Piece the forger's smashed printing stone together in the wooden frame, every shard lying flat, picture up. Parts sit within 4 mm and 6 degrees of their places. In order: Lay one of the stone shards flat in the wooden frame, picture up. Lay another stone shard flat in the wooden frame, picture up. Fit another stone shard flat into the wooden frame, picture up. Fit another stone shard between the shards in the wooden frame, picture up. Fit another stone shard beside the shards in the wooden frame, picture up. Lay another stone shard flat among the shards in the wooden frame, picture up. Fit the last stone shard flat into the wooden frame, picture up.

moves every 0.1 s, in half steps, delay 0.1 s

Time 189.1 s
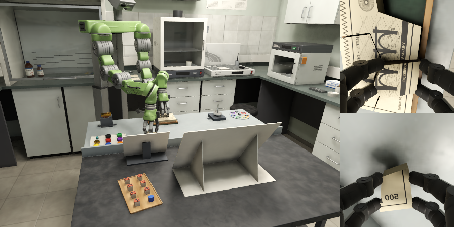C522 R475642551500600499525501597028t518477646i518521646m482525646r482472646e425584611 L491648627505598480471520594041t518533647i518476646m482467646r482532647e458615705

R492440574498442501500 L499498503507500500500t500501500i500497500m500498500r500501500
R490466594498426501500 L498494501508500502500t500502500i500497500m500497500r500502500
R489486602498418501500 L498480501507500503500t500507500i500486500m500492500r500507500
R489496602498416501500 L501462502506500501500t500506500i500486500m500494500
R489500602498418501500 L509442504506500501500m500497500
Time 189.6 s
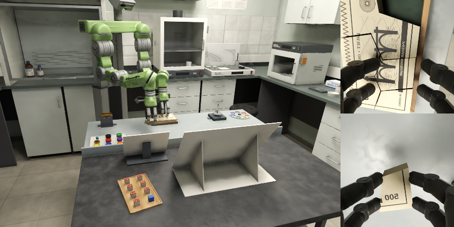C522 R473634575502600496460504592028t518477646i518521646m482525646r482472646e415585628 L491644627504599487471514595058t518539647i518465646m482460646r482537647e459611701

R489500602500418500500e464522558 L523430507507500503500t500501500e511476484
R489500602500416500500 L555440512508500502500
R489500602500416500500e466532547 L584458518508500502500i500500501r500501500
R489500602500418500500 L594480521507500503500
R489506602500418500500 L587498521506500501500
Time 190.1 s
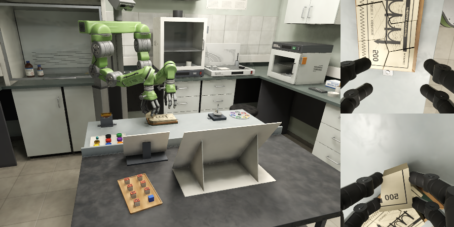C522 R470634601505600497408506538028t518477646i518521646m482525646r482472646e404591644 L507631631501600493471507595064t518540647i518460647m482460646r482539646e469601694

R489512595502422499500 L565506516507500500500
R489522583502432499500 L540510510507500500500
R491532557502454499500 L517508504506500501500
R494534532502474499500 L504502502504500500500
R497522514
